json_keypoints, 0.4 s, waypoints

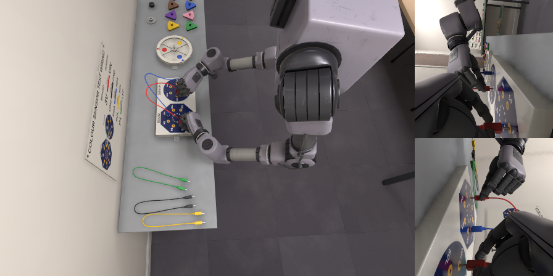R 399 -78 862, 77 16 -61, -1 97 25, 0, tips 15 36 124, 21 57 125, 5 45 63, -12 43 56, -28 40 52. L 350 72 863, 77 -15 -62, -1 97 -25, 1, tips 15 -35 124, 21 -57 125, 5 -45 63, -12 -43 56, -28 -40 51. Base. Camera 220 515 1812, 1 -38 -92, -99 -16 6
{"right": {"points": [305.8, -97.6, 935.1, 398.6, -87.6, 859.0, 398.5, -67.9, 864.2], "thumb": [14.8, 35.8, 124.0], "index": [21.3, 57.3, 125.2], "middle": [5.0, 45.0, 62.9], "ring": [-11.8, 43.3, 56.0], "little": [-27.7, 40.0, 51.7]}, "left": {"points": [257.6, 90.1, 937.4, 350.1, 82.0, 860.6, 350.3, 61.9, 865.8], "thumb": [14.8, -35.3, 123.9], "index": [21.3, -56.9, 125.2], "middle": [5.0, -45.2, 63.5], "ring": [-11.8, -43.1, 56.0], "little": [-27.7, -40.0, 51.2]}, "base": [0.0, 0.0, 0.000]}

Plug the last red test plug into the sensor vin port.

{"right": {"points": [305.5, -98.4, 933.8, 398.2, -88.4, 857.7, 398.1, -69.0, 862.8], "thumb": [17.8, 45.8, 121.0], "index": [20.3, 46.4, 121.2], "middle": [5.0, 45.0, 63.5], "ring": [-11.7, 43.3, 55.9], "little": [-27.7, 40.0, 50.7]}, "left": {"points": [256.4, 90.5, 936.0, 348.8, 82.1, 859.2, 349.0, 62.7, 864.2], "thumb": [16.7, -43.4, 121.9], "index": [20.3, -49.7, 122.6], "middle": [5.0, -45.2, 63.4], "ring": [-11.7, -43.2, 55.9], "little": [-27.7, -40.0, 51.1]}, "base": [-0.1, 0.1, 0.000]}
